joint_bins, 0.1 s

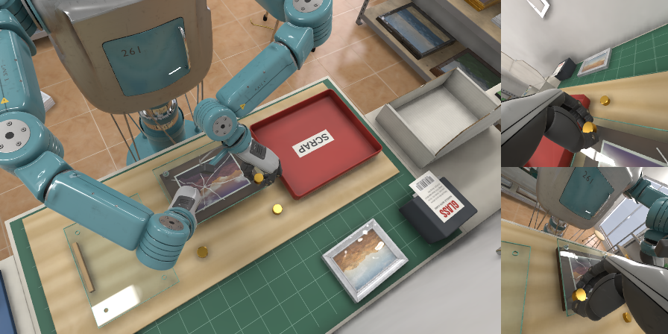R joints 92 15 -91 48 123 -93 -103, 528 -99 65, 0 0 -100, -71 70 0, 21, tips 14 29 124, 24 64 126, 7 65 125. L joints 103 12 -109 93 66 -97 132, 527 92 64, 0 0 -100, -65 -76 0, 19, tips 17 -29 125, 25 -62 126, 6 -64 125. Torso joints 288. Base. Camera 770 -130 768, -35 28 -89, 51 86 6

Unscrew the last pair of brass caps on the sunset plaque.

127 144 129 155 123 155 165 67 128 126 128 128 130 128 128 129 128 131 140 125 143 114 147 102 63 128 129 128 128 126 128 128 127 128 128 128 128 128
